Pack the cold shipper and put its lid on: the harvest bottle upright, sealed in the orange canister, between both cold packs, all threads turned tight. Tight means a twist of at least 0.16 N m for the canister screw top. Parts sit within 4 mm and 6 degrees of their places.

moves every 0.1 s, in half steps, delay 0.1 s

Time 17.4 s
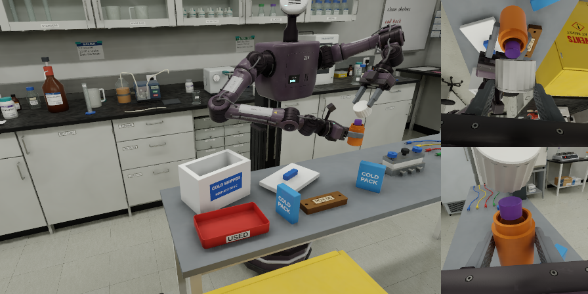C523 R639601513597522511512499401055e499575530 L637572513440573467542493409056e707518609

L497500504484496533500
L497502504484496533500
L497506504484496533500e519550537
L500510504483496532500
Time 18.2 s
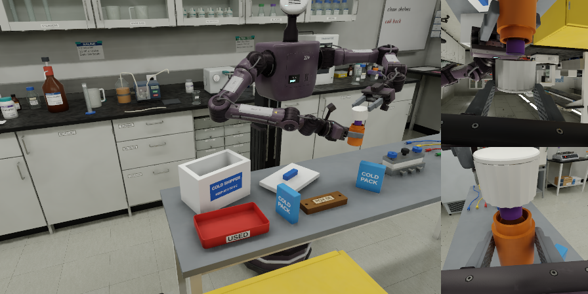C523 R639601513597523511512499401055e499575530 L637576514418529450551495414056e714540624

L502506504491498514500
hold
L496500502499500503500
hold
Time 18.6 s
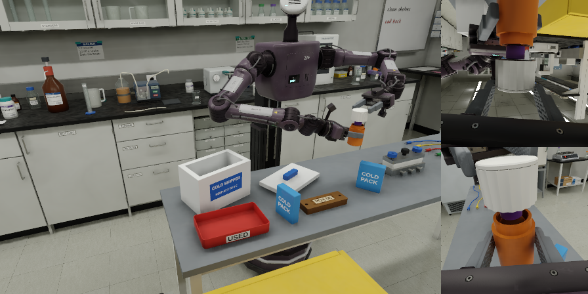C523 R639601513597523511512499401055e499575530 L638577514417521448552495415056e714543625

hold
L499498503
hold
L499502503
L499508503
L499514503
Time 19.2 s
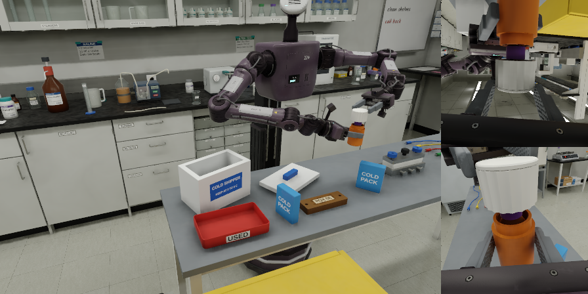C523 R639601513597523511512499401055e499575530 L638577514417521448552495415056e714544625

L499518503
L499516503
L499514503
L499512503
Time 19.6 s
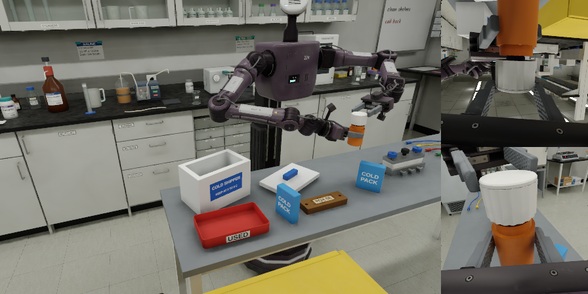C523 R639601513597523511512499401055e499575530 L638581514417521448552495415056e714545624

L499508503
L499506503
L499504503
hold
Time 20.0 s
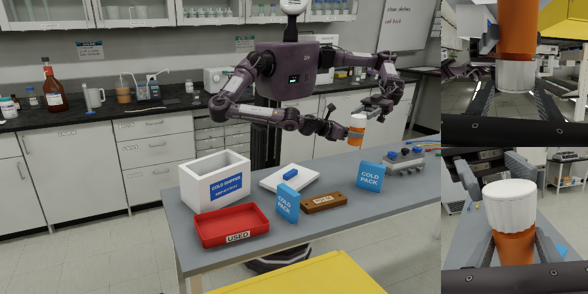C523 R639601513597523511512499401055e499575530 L638583514417521448552495415056e714546624

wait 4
L496498502
hold
hold
hold
L497498504500500500518
hold
hold
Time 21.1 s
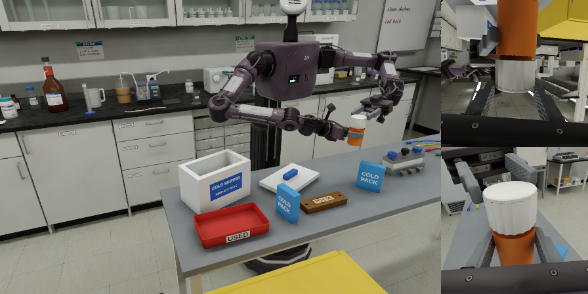C523 R639601513597522512512499401055e499575530 L638583514417522448552495415056e714546624

hold
hold
hold
L501498502503500496500
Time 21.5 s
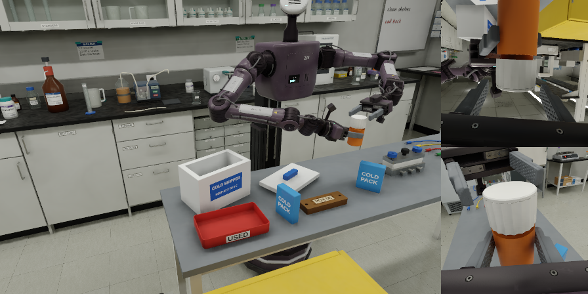C523 R639601513597523511512499401055e499575530 L637583514417521448552495415074e714546624

L501498502509498486500
L499498503513498477500e502462486
L496500502517498473500
L496500502520498469500
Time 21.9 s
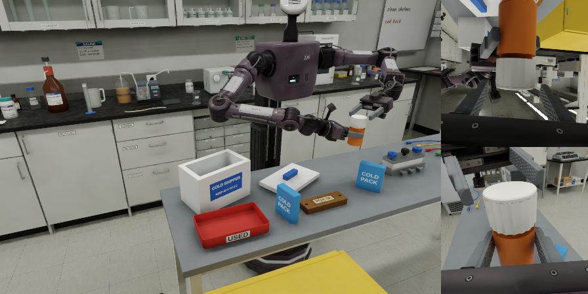C523 R639601513597523511512499401055e499575530 L638583514422538450552495415074e714539622

L498500501522500468500
L500500500522500468500
L498502501521498467500
L497502504521498467500
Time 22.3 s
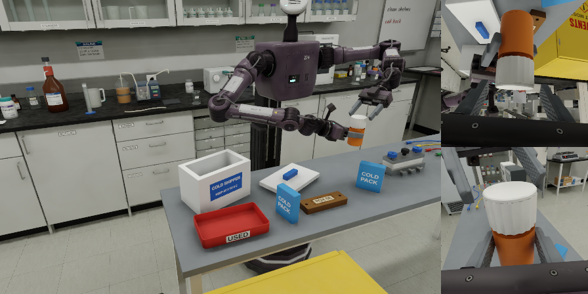C523 R639601513597523511512499401055e499575530 L638584514435563458552496415074e711530614

L497502504522498468500
L498504501522498468500
L498504501522500468500e459446438
L498504501522500468500
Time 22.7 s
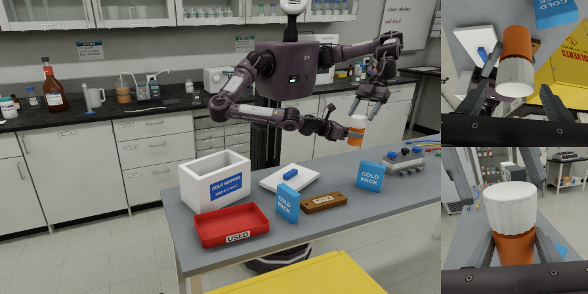C523 R639601513597523511512499401055e499575530 L637585514453583469552498415074e704519603

L496506502522498468500
L497506504520498469500
R499498503 L499506503519498468500
L499506503521498467500
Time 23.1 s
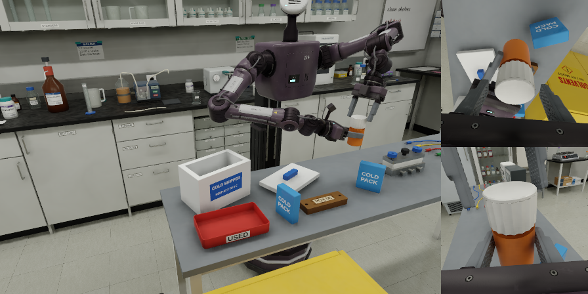C523 R639601513597523511512499401055e499575530 L637587513475595483553498415074e692509590

L498508501522500468500e415464440
L498508501519500472500
L497506504517498476500
L500504504511498483500e440482471
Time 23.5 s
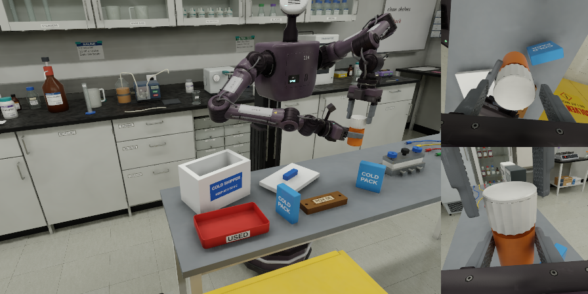C523 R638601513597522511512499401055e499575530 L636588513497600498553500415074e675503579

L502500504504500491500
hold
hold
hold
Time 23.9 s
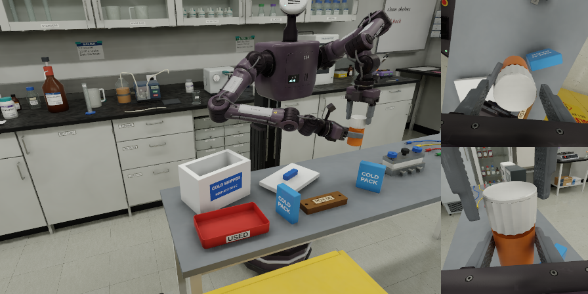C523 R639601513597523511512499401055e499575530 L637588513501600500553499415074e671501578

hold
L499500503
L500502504
hold
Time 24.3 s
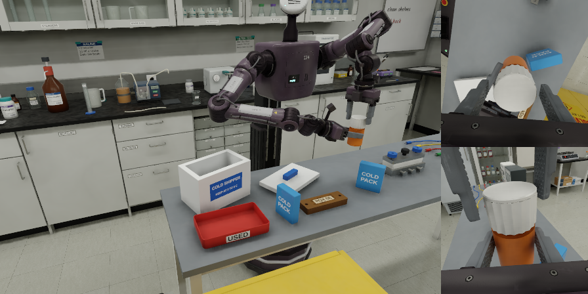C523 R639601513597522511512499401055e499575530 L636589513501600500553499415074e671501578

hold
hold
hold
L501500502
L501502502500500500460
